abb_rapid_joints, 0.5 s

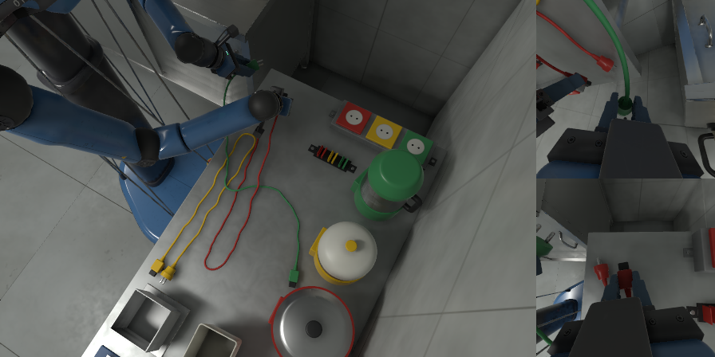R joints -48 20 83 26 -80 -53, 381 261 74, -8 56 -83, 98 20 3, 25. L joints -28 -45 145 -40 -92 -104, 249 287 122, 40 51 -76, -79 61 0, 27. Torso joints 711. Base. Camera 701 -285 1174, -20 27 -94, 86 51 -4
T_ROB_R: MoveAbsJ [-47.7,19.8,82.6,26.3,-80.3,-53.4], vmax, fine, tool0;
T_ROB_R: g_MoveTo 24.6;
T_ROB_L: MoveAbsJ [-28.3,-44.6,145.0,-39.9,-91.9,-103.6], vmax, fine, tool0;
T_ROB_L: g_MoveTo 27.0;
Set_torso [711.3];
Set_base [0.0,0.0,0.0];

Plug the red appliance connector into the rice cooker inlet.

T_ROB_R: MoveAbsJ [-48.1,18.7,87.6,19.1,-77.7,-37.6], vmax, fine, tool0;
T_ROB_R: g_MoveTo 10.4;
T_ROB_L: g_MoveTo 10.1;
Set_base [0.0,0.1,0.0];
